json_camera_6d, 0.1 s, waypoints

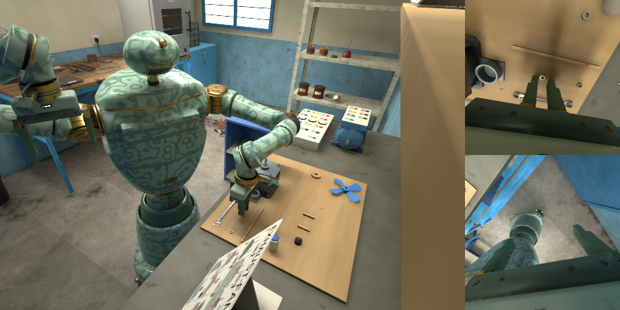R -402 -25 582, -3 83 56, -86 26 -44, 110. L 36 178 796, -3 83 56, -50 47 -73, 17. Base. Camera 633, 3 -83 -56
{"right": {"position": [-0.402, -0.025, 0.582], "rotation": [0.508, 0.495, -0.705, -0.861, 0.261, -0.437], "gripper": 0.110}, "left": {"position": [0.036, 0.178, 0.796], "rotation": [0.866, 0.299, -0.400, -0.499, 0.472, -0.727], "gripper": 0.017}, "base": [0.000, 0.000, 0.000]}

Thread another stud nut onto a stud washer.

{"right": {"position": [-0.403, -0.025, 0.582], "rotation": [0.508, 0.495, -0.705, -0.861, 0.261, -0.437], "gripper": 0.110}, "left": {"position": [0.035, 0.185, 0.803], "rotation": [0.860, 0.306, -0.408, -0.509, 0.466, -0.723], "gripper": 0.017}, "base": [0.000, 0.000, 0.000]}
